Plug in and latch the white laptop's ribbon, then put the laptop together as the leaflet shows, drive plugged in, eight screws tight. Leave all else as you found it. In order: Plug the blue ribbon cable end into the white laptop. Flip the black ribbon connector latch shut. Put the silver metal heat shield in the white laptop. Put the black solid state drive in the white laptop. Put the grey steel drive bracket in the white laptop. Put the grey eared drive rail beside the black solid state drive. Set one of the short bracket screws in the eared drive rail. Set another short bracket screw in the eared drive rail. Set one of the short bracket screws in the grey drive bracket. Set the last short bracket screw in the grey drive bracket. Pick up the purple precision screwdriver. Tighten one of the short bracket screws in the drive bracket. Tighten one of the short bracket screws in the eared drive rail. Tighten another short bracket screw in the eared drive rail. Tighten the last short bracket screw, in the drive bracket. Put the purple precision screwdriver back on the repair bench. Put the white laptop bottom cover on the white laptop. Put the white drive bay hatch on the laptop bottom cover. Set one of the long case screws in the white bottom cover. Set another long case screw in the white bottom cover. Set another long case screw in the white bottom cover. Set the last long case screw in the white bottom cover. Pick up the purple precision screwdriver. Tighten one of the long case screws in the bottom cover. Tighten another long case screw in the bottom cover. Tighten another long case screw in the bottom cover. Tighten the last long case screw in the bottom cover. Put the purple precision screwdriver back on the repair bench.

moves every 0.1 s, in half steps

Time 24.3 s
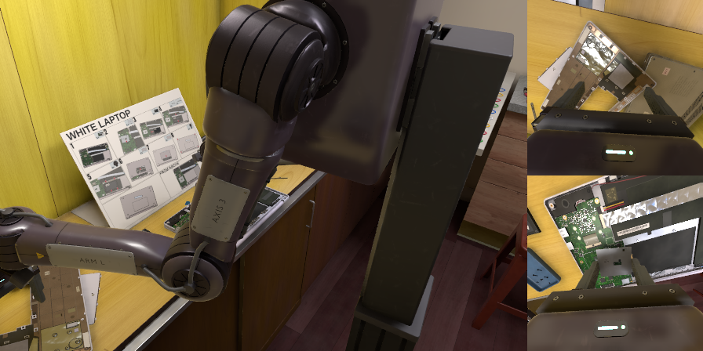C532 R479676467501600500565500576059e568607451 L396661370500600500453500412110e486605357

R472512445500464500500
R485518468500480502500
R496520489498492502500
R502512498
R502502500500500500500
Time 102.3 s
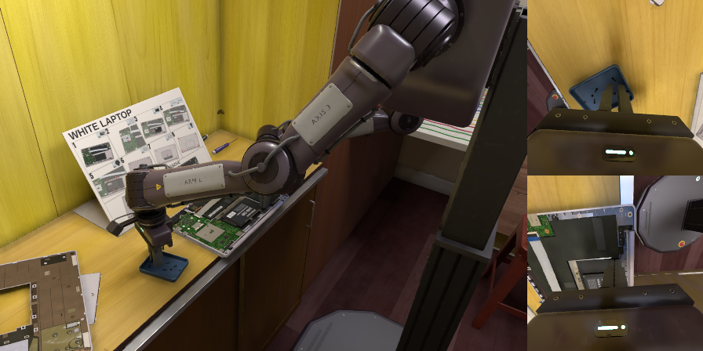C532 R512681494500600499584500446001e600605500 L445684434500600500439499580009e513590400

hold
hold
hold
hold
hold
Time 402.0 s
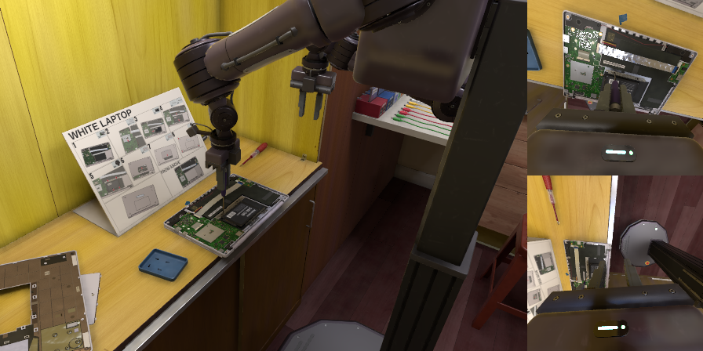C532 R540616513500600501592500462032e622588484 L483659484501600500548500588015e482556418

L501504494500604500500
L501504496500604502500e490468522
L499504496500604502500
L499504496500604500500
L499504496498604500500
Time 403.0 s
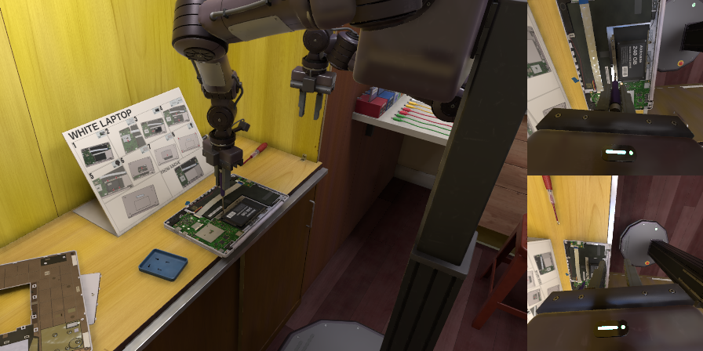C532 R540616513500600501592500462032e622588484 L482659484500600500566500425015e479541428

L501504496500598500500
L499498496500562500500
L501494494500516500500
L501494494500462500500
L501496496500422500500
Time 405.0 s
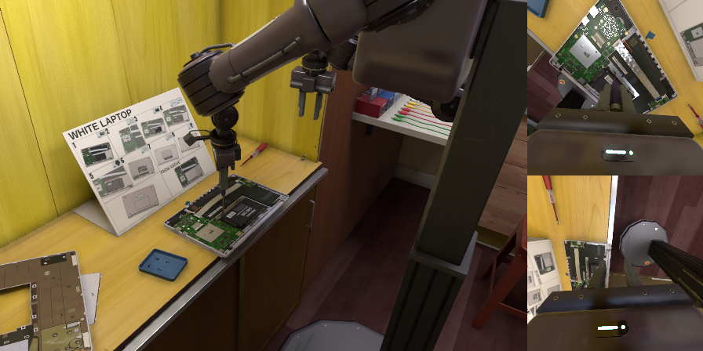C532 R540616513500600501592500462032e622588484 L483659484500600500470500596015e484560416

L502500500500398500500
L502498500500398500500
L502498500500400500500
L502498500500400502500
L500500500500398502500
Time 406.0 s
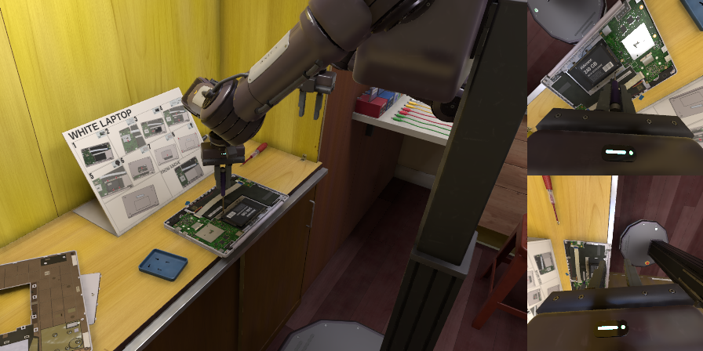C532 R540616512500600501592500462032e622588484 L482659484500600500403500476015e494571412

hold
hold
L502504498500548500500
L503504497500594500500
L503504497500610500500
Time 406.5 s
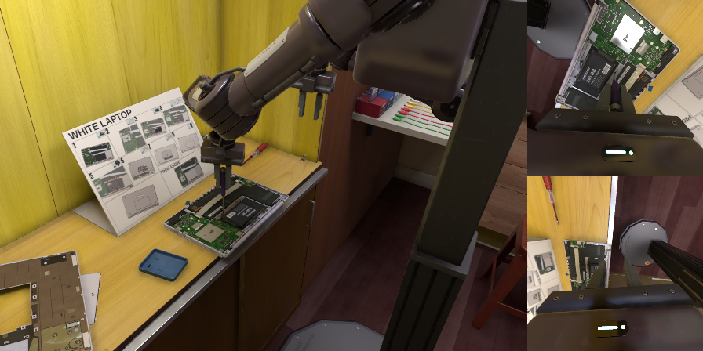C532 R540616512500600501592500462032e622588484 L482659485500600500402500519015e492569413

L503504495500612500500
L503504495500614500500e475468509
L501504496500614500500
L501504494500612500500
L501504494500612500500
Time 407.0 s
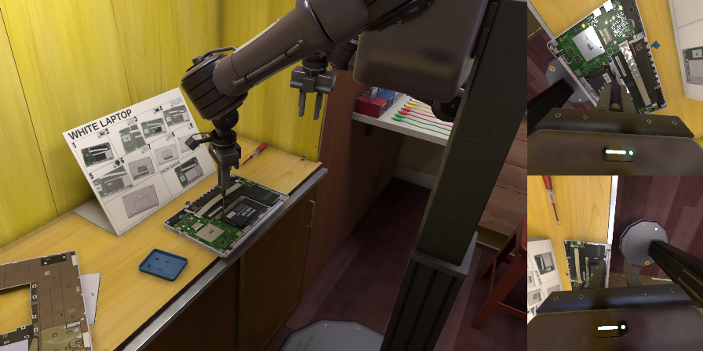C532 R540616513500600501592500462032e622588484 L483659484500600500467500594015e485562415

L501504494500614500500
L501504494500614500500
L501504494498614502500
L501504494498614502500
L501504494500614500500
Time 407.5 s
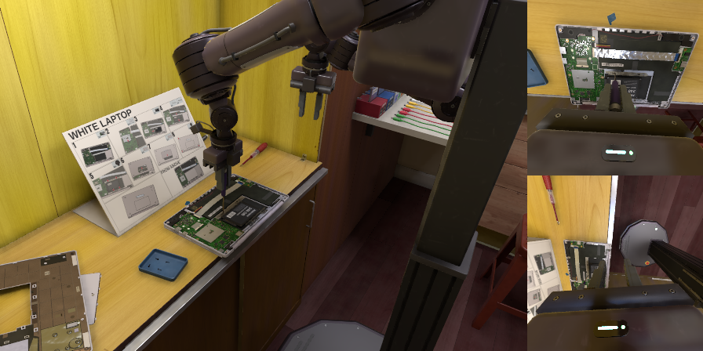C532 R540616512500600501592500462032e622588484 L483659484500600500557500582015e481554419

L499504494500614500500
L499504496498612500500
L499502496498606500500
L499496494500568500500
L501490494500518500500
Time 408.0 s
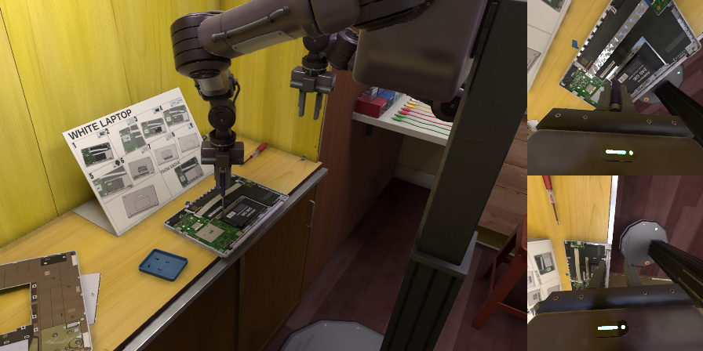C532 R540616513500600501592500462032e622588484 L482659484500600500600500505015e479547423

L501488496500460500500
L503490497500414500500
L503492497500396500500
L502494498500400500500
L502496498500438500500
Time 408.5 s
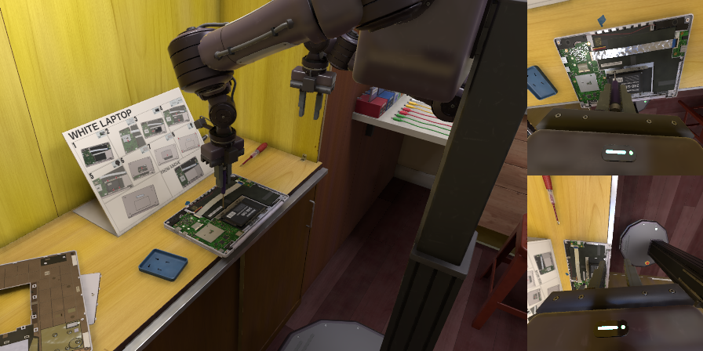C532 R540616512500600501592500462032e622587484 L482657484501600500568499573015e480552419

L502498498500478502500
hold
hold
L502498500
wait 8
L502508498
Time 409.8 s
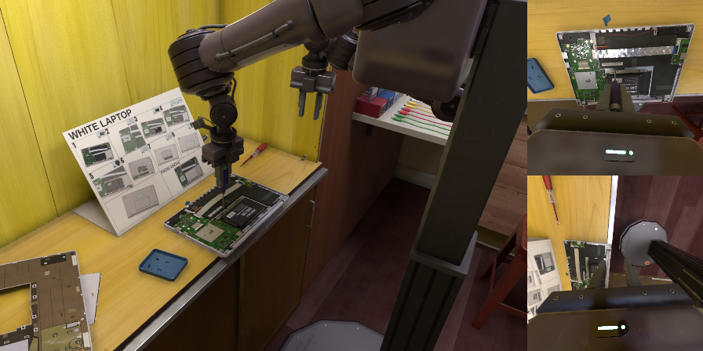C532 R540616513500600501592500462032e622587484 L483657484500600500565500576015e480552418

L502516498
L503516497
L502510500500500500500
hold
hold
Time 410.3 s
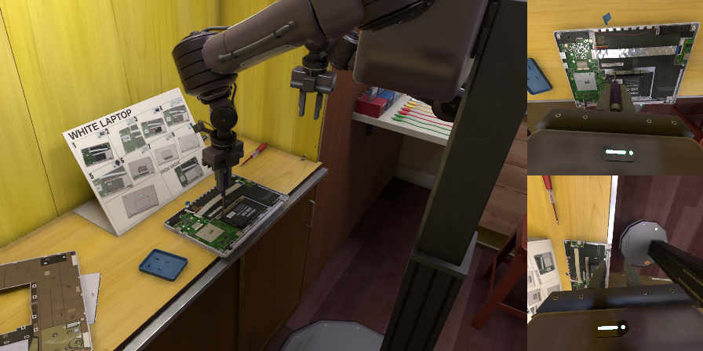C532 R540616512500600501592500462032e622587484 L483659484500600500565500576015e481553419

hold
hold
hold
L502506498500546500500
L500506498500590500500e492472522
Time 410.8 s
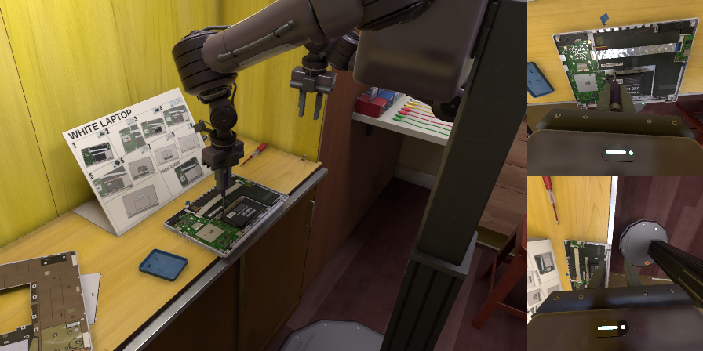C532 R540616512500600501592500462032e622588484 L483659484500600499575500566015e481552420

L500506498500606500500
L500506498500602500500
L500506498500566500500
L500504498
L501492496
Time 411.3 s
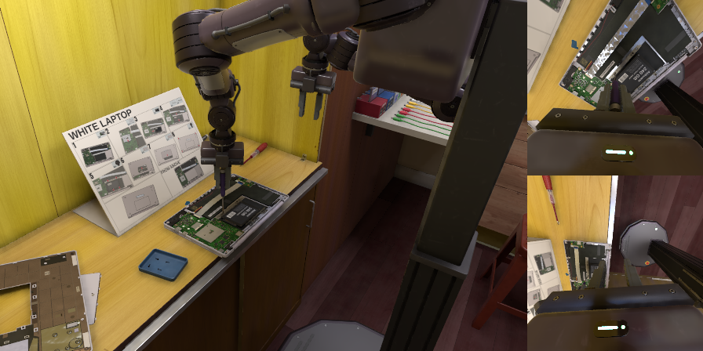C532 R540616513500600501592500462032e622588484 L482659484500600499600500504015e479546424

L501482496
R502498498 L502482498
hold
hold
hold
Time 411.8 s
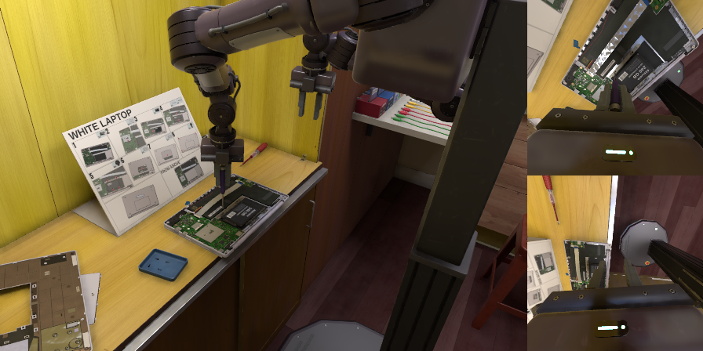C532 R540616513500600501592500462032e622588484 L482657484500600499600500504015e478545423

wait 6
L502498498
hold
hold
hold
hold
hold
L505494497500486500500
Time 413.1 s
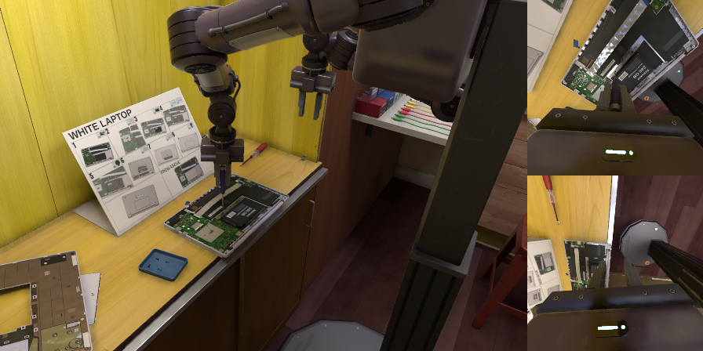C532 R540616513500600501592500462032e622588484 L482657483500600499600500504015e478545423

L513490495500468500500
L519492492500444500500
L523496491500424500500
L525498491500412500500
L525496493500406502500
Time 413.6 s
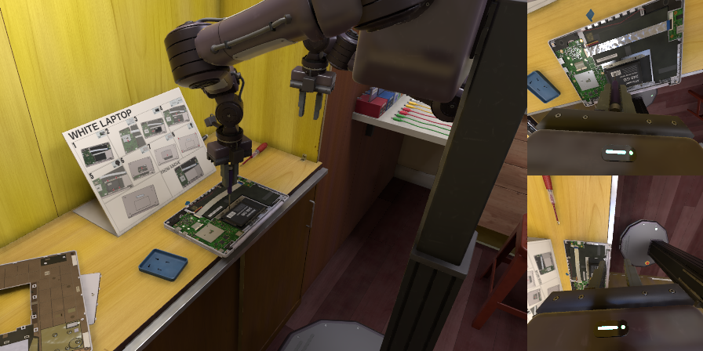C532 R540616513500600501592500462032e622588484 L488655482500600500576500565015e478549418

L521498493500402502500
L521498493500402500500
L519498492500402500500
L519498492500402500500
L521500493500402500500
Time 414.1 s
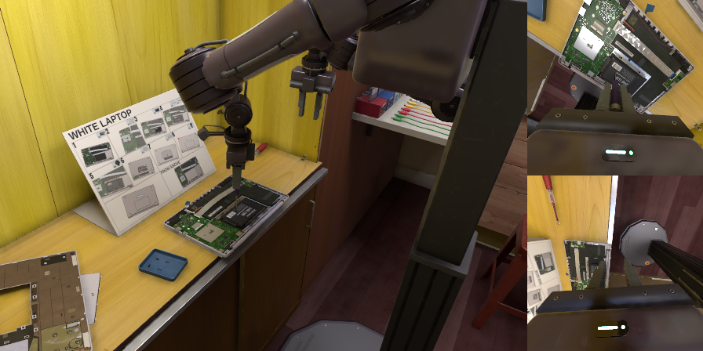C532 R540616513500600501592500462032e622588484 L493655480500600500493500600015e482558412

L519500494500402500500
L519498494500404500500
L519498494500402500500
L521500493500402500500
L521500492500402500500e518522490
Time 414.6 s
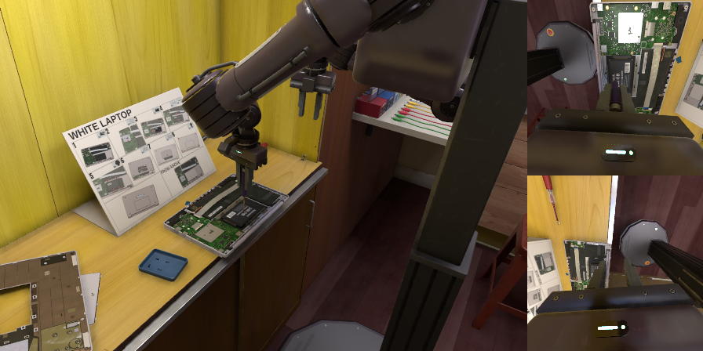C532 R540616513500600501592500462032e622588484 L498655479500600500416500555015e487566408

L523500491500404500500
L523500493500408500500
L523500493500420500500
L519500494500436500500
L515504495500456500500
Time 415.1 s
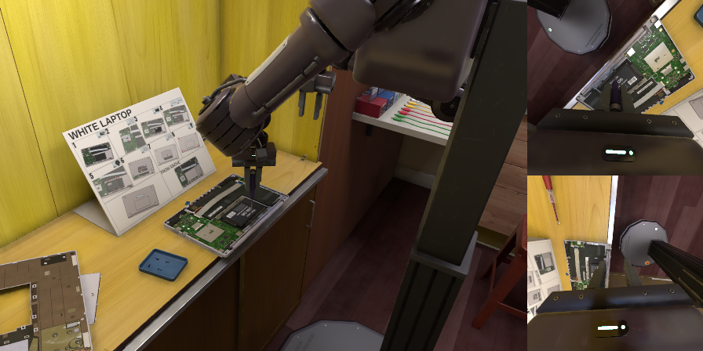C532 R540616513500600501592500462032e622588484 L503655477500600500401500484015e493572404

L511506496500474500500
L506504499500488500500
L502500500
hold
hold
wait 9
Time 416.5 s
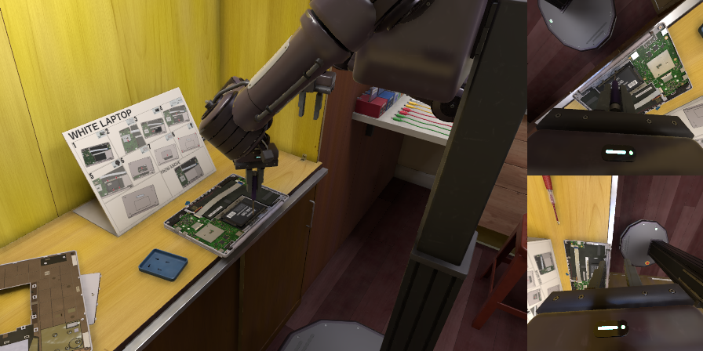C532 R540616513500600501592500462032e622588484 L504656477500600500403500477015e494574404

L502506498
L501514496
L502514498
L502510498
hold
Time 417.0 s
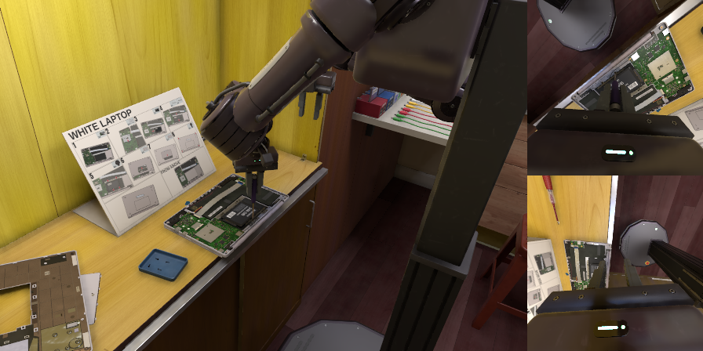C532 R540616512500600501592500462032e622588484 L504659477500600500403500477015e495574404

hold
hold
L502504498500542500500
L503504497500584500500
L503504497500600500500
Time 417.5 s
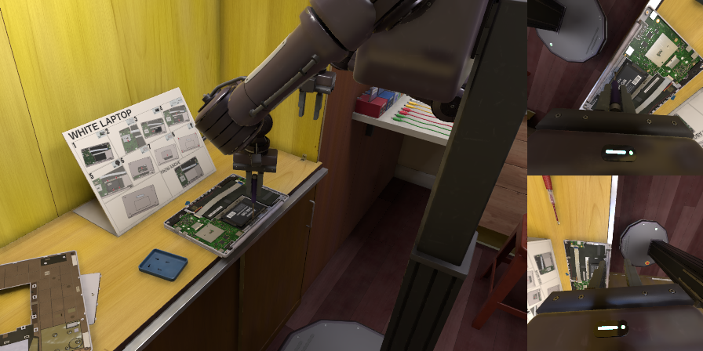C532 R540616512500600501592500462032e622588484 L504659477500600500401500516015e492572405

L503504497500602500500
L503504495500602500500
L501504496502602500500
L501504496502604500500e475468516
L501504496500602500500
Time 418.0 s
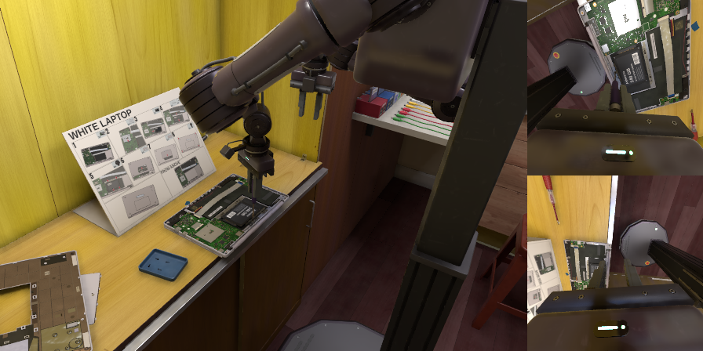C532 R540616512500600501592500462032e622588484 L504659476501600500457500590015e486564408

L502504498500602502500
L502504498500602500500
L502504498500602500500
L501504496500602500500
L501504496502604500500
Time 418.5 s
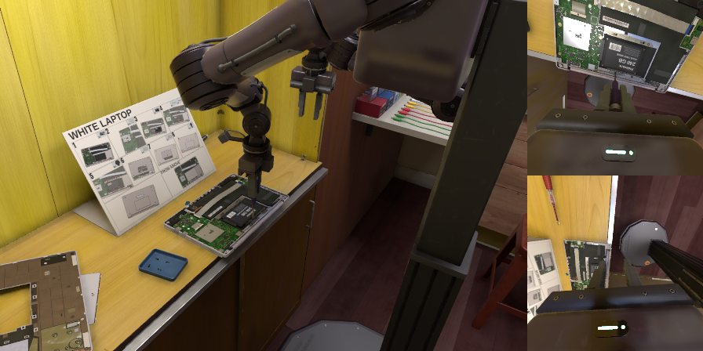C532 R540616513500600501592500462032e622587484 L504659476500600500540500592015e481557413

L502504498500604500500
L502504498500602502500
L502504498500602500500
L500504498500602500500
L500504498500604500500e492462530
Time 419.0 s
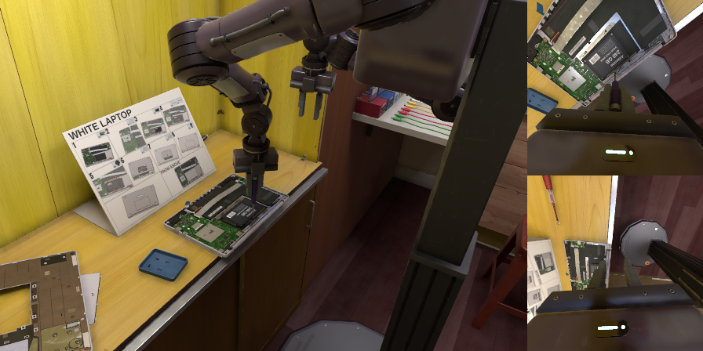C532 R540616513500600501592500462032e622587484 L504659476500600500599500511015e479549419

L500504498500602500500
L502504498500602500500
L502504498500602500500
L502504498500604500500e503478524
L502504498500604500500e502494508
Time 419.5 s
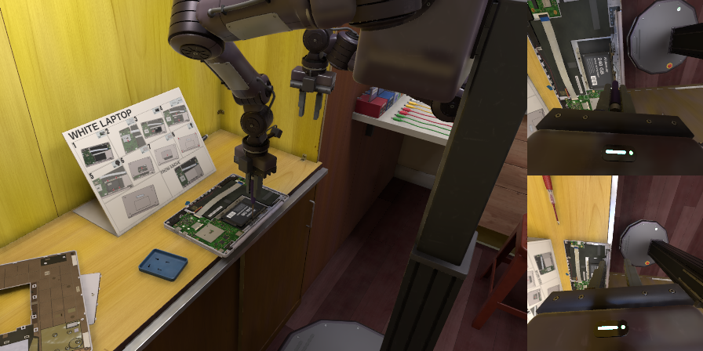C532 R540616513500600501592500462032e622588484 L504659476500600500573500431015e478540427

L502502498500596500500e500498502
L502498498500560500500
L500494498500514500500
L502494498500462500500
L502496498500420500500
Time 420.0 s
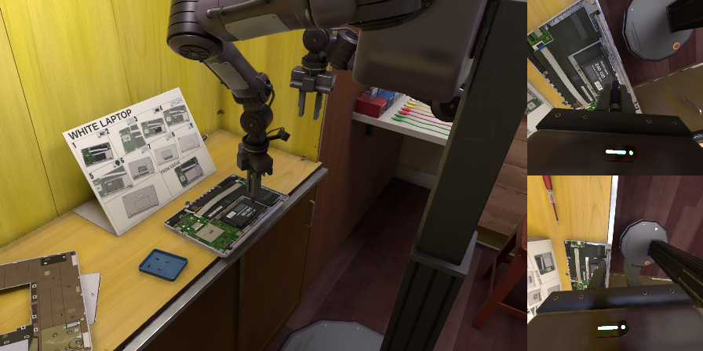C532 R540616513500600501592500462032e622588484 L504658476500600500554500416015e477540426

L503498495500402500500
L502498498500400500500
L502500498500400500500
L502500498500398502500
L502500498500398502500
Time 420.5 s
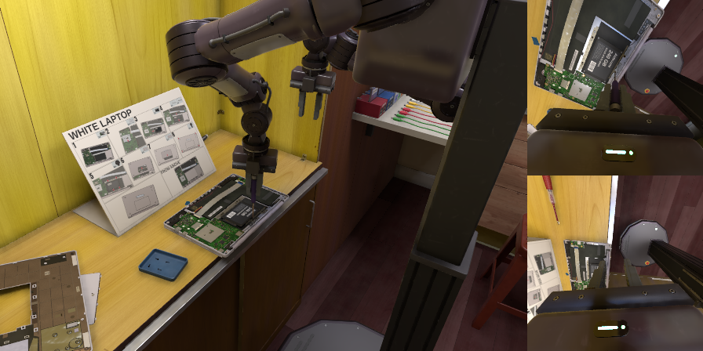C532 R540616513500600501592500462032e622588484 L504658476500600500599500486015e478549419

L502500498500400500500
L504500499500400500500
L504500499500398500500
L502500500500398502500
L502498500500400502500e512522487
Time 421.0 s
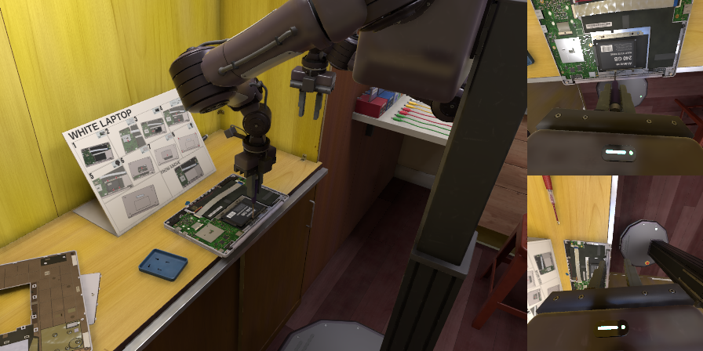C532 R540616513500600501592500462032e622588484 L504658476500600500561500579015e481558412

L502498500500400500500
L502500500500400500500
L502500500500400500500
L502498500500400500500
L502500500500398500500e516522488
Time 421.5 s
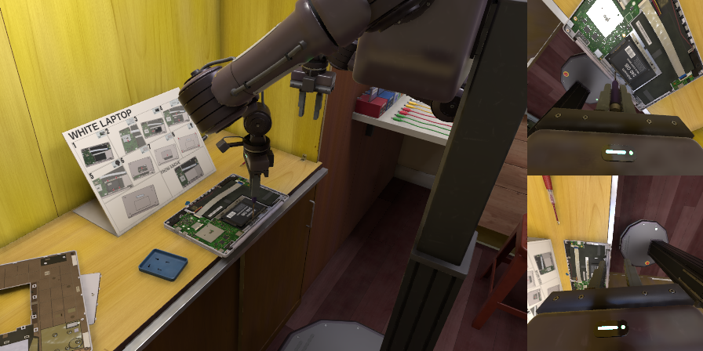C532 R540616513500600501592500462032e622588484 L504658476500600500480500598015e486565408

L502500500500398502500
L500500502500400502500
L502500500500400500500
L502498500500398500500
L500498500500398500500
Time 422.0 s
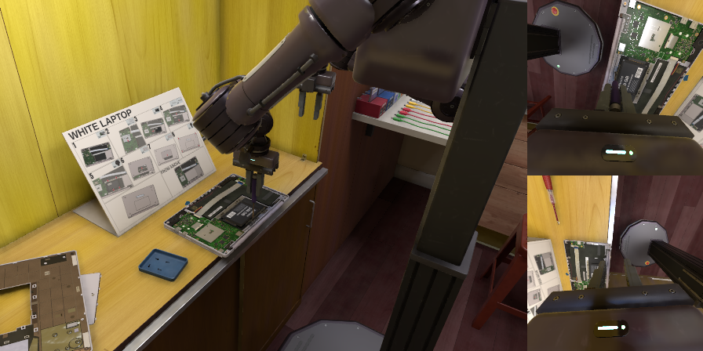C532 R540616513500600501592500462032e622588484 L504658477500600500405500530015e492571405

L500500500500400500500
L500500500500406500500
L502502498500442500500
L502506498500480500500
hold
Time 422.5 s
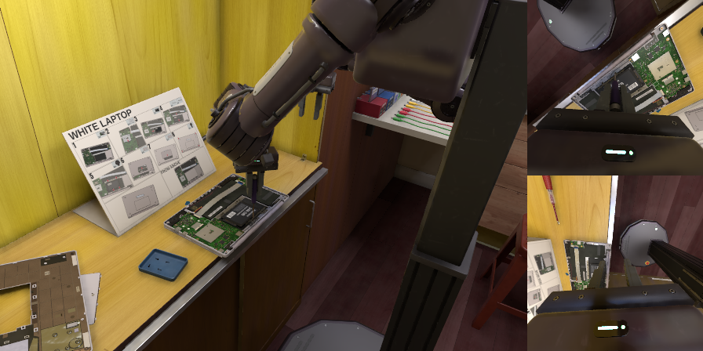C532 R540616512500600501592500462032e622588484 L504659477500600500403500476015e497576403

hold
hold
L500498500
L500494500
hold
L500498500
